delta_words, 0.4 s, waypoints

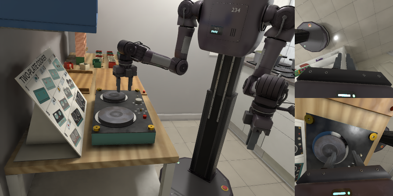R -82 390 991, 0 100 0, 87 0 50, 51. L 388 390 585, 0 100 0, -28 0 -96, 15. Base. Camera 496, 4 40 92, 100 -10 0

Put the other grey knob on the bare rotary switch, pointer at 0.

R left 59 away 129 cw 28 L away 1 B500500500
